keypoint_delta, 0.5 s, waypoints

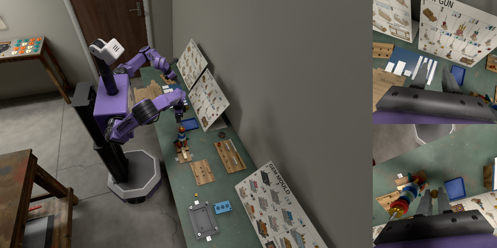R -16 966 817, 0 100 1, -15 -1 99, 18. L -27 868 1094, 51 82 26, 45 0 -89, 37. Base. Camera 1171, 3 78 63, 100 -4 0

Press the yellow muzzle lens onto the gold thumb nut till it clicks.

R519439441496499518501500481 L500500500 B500500500
